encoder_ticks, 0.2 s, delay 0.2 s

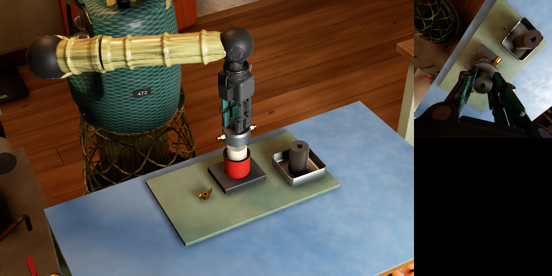R joints 122 11 83 80 -58 -95 -51, 716 146 1067, -1 0 -100, 88 48 -1, 33. Torso joints 421. Camera 2065 -343 2171, -74 22 -63, 31 95 -3
3439,2174,2987,2958,1386,970,1471,33,421

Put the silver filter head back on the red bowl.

3429,2178,2971,2981,1379,996,1478,23,421
